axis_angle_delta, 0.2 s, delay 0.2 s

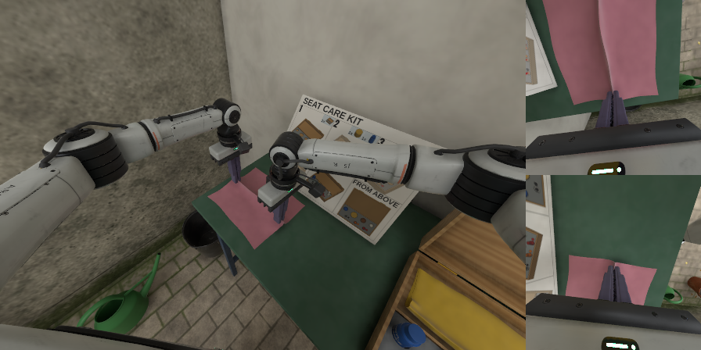R 460 8 31, -1 0 -100, -78 63 1, 3. L 600 176 30, 1 0 -100, -78 63 0, 3. Base. Head 8 46. Camera 151 12 536, 69 10 -72, 14 -99 0

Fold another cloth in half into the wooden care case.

right position: 0.0 0.0 8.7; rotation: -0.47 0.88 0.07 0.1; gripper: 0.5
left position: -0.1 0.0 8.7; rotation: -0.23 0.95 0.23 0.1; gripper: 0.5
base: 0.0 0.0 0.0
head: -0.1 0.0
